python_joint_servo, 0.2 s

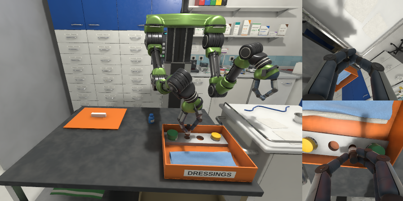R joints -10 43 71 42 -109 104, 671 -46 958, 0 -2 -100, 21 -98 2, 16, tips 0 -17 145, 12 17 146, -12 15 146. L joints 5 26 124 -23 -101 -157, 587 311 1082, 22 4 -98, 75 64 19, 0, tips 0 0 140, 12 0 144, -12 4 142. Torso joints 592. Base. Camera 1203 -208 1318, -92 -2 -39, -3 100 1
right.servo_j([-0.180, 0.743, 1.235, 0.727, -1.900, 1.815])
right.gripper.move(0.016)
right.move_thumb(0.000, -0.017, 0.145)
right.move_index(0.012, 0.017, 0.146)
right.move_middle(-0.012, 0.015, 0.146)
left.servo_j([0.091, 0.449, 2.160, -0.394, -1.761, -2.743])
left.gripper.move(0.000)
left.move_thumb(0.000, 0.000, 0.140)
left.move_index(0.012, 0.000, 0.144)
left.move_middle(-0.012, 0.004, 0.142)
torso.move(0.592)
base.move(0.000, 0.000, 0.000)

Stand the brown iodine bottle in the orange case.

right.servo_j([-0.184, 0.740, 1.226, 0.716, -1.893, 1.809])
right.gripper.move(0.001)
right.move_thumb(0.000, -0.006, 0.141)
right.move_index(0.012, 0.008, 0.143)
right.move_middle(-0.012, 0.005, 0.143)
left.move_thumb(0.000, 0.007, 0.143)
left.move_index(0.012, -0.008, 0.147)
left.move_middle(-0.012, -0.006, 0.147)
